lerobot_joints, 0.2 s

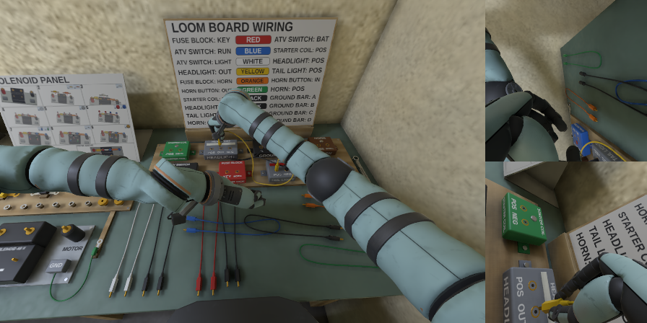R joints 73 7 -37 51 60 -74 23, 640 49 90, 7 -8 -99, 76 65 0, 1, tips 12 29 105, 14 48 106, 5 37 53. L joints 78 51 -79 132 52 -42 -1, 378 -32 147, 64 -30 -71, 42 91 0, 12, tips 14 -22 90, 14 -57 91, 5 -36 62. Torso joints 278. Base. Head -3 43. Camera 123 -4 544, 67 -4 -75, -5 -100 1
{"right_j1.pos": 72.8, "right_j2.pos": 7.2, "right_j3.pos": -37.1, "right_j4.pos": 50.6, "right_j5.pos": 59.9, "right_j6.pos": -74.4, "right_j7.pos": 22.7, "right_grip.pos": 1, "right_thumb_x.pos": 11.6, "right_thumb_y.pos": 29.4, "right_thumb_z.pos": 104.7, "right_index_x.pos": 14.4, "right_index_y.pos": 47.8, "right_index_z.pos": 105.9, "right_middle_x.pos": 5.2, "right_middle_y.pos": 37.5, "right_middle_z.pos": 52.6, "left_j1.pos": 78.5, "left_j2.pos": 51.1, "left_j3.pos": -79.2, "left_j4.pos": 132.0, "left_j5.pos": 51.8, "left_j6.pos": -42.3, "left_j7.pos": -0.7, "left_grip.pos": 15, "left_thumb_x.pos": 14.0, "left_thumb_y.pos": -22.2, "left_thumb_z.pos": 90.2, "left_index_x.pos": 14.3, "left_index_y.pos": -57.1, "left_index_z.pos": 91.1, "left_middle_x.pos": 5.1, "left_middle_y.pos": -36.4, "left_middle_z.pos": 61.9, "t1.pos": 277.7, "forward.pos": 0.0, "left.pos": 0.0, "turn_left.pos": 0.0, "pan.pos": -3.0, "tilt.pos": 42.9}

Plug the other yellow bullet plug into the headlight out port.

{"right_j1.pos": 72.5, "right_j2.pos": 7.1, "right_j3.pos": -37.2, "right_j4.pos": 49.9, "right_j5.pos": 59.8, "right_j6.pos": -73.4, "right_j7.pos": 21.8, "right_grip.pos": 0, "right_thumb_x.pos": 13.7, "right_thumb_y.pos": 44.3, "right_thumb_z.pos": 99.7, "right_index_x.pos": 16.1, "right_index_y.pos": 33.0, "right_index_z.pos": 100.0, "right_middle_x.pos": 5.2, "right_middle_y.pos": 37.5, "right_middle_z.pos": 52.5, "left_j1.pos": 78.5, "left_j2.pos": 51.1, "left_j3.pos": -79.2, "left_j4.pos": 131.9, "left_j5.pos": 51.8, "left_j6.pos": -42.3, "left_j7.pos": -0.8, "left_grip.pos": 15, "left_thumb_x.pos": 14.1, "left_thumb_y.pos": -21.3, "left_thumb_z.pos": 90.7, "left_index_x.pos": 13.8, "left_index_y.pos": -57.6, "left_index_z.pos": 91.3, "left_middle_x.pos": 5.1, "left_middle_y.pos": -36.4, "left_middle_z.pos": 62.0, "t1.pos": 277.7, "forward.pos": 0.2, "left.pos": 0.0, "turn_left.pos": 0.0, "pan.pos": -3.0, "tilt.pos": 42.8}
